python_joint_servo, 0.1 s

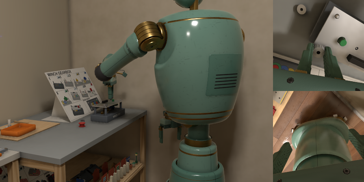R joints 4 2 -42 90 34 -107 76, 282 -39 683, 0 0 -100, 0 -100 0, 110. L joints 58 23 -47 74 94 -126 131, 552 207 906, 0 0 -100, -79 61 0, 21. Torso joints 363. Base. Camera -1012 868 1202, 87 -47 -15, -47 -88 0
right.servo_j([0.078, 0.034, -0.741, 1.575, 0.601, -1.863, 1.333])
right.gripper.move(0.110)
left.servo_j([1.013, 0.409, -0.829, 1.299, 1.641, -2.203, 2.282])
left.gripper.move(0.021)
torso.move(0.363)
base.move(0.000, 0.000, 0.000)

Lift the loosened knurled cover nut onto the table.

right.servo_j([0.077, 0.034, -0.740, 1.579, 0.602, -1.866, 1.334])
left.servo_j([1.023, 0.413, -0.838, 1.304, 1.658, -2.210, 2.809])
left.gripper.move(0.000)
